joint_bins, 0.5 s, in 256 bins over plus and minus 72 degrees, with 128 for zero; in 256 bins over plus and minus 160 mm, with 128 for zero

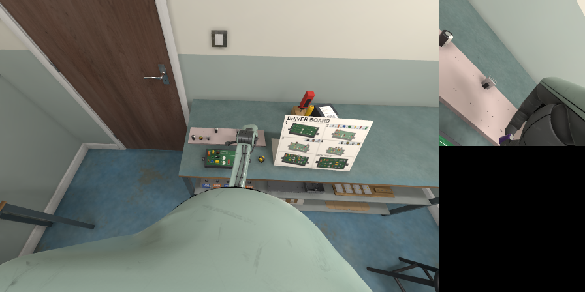R joints 0 11 94 -9 -62 -10, 672 -24 86, 9 -26 -96, 99 12 6, 0, tips 19 43 149, 21 70 150, 8 54 75, -14 52 68. Torso joints 752. Base. Camera 97 16 899, 52 12 -84, 23 -97 0

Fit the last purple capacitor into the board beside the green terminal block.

143 125 132 179 119 55 0 128 128 128 128 128 128 128 128 128 128 128 128 128 128 128 128
